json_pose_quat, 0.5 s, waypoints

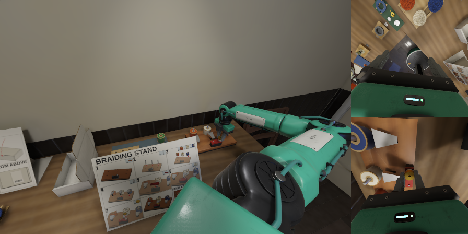R 255 -738 90, 0 0 -100, -91 41 0, 25. L 624 335 376, 0 0 -100, 0 -100 0, 110. Base. Head -53 35. Camera 107 -73 683, 49 -65 -58, -80 -60 0
{"right": {"position": [0.255, -0.738, 0.090], "rotation": [0.001, 0.544, -0.839, 0.000], "gripper": 0.025}, "left": {"position": [0.624, 0.335, 0.376], "rotation": [0.001, -1.000, -0.001, 0.001], "gripper": 0.110}, "base": [0.000, 0.000, 0.000], "head": [-0.927, 0.611]}

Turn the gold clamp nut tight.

{"right": {"rotation": [0.002, 0.082, -0.997, -0.001], "gripper": 0.000}, "left": {"position": [0.624, 0.336, 0.377], "rotation": [0.000, -1.000, -0.001, 0.001]}, "base": [0.000, 0.001, 0.001]}
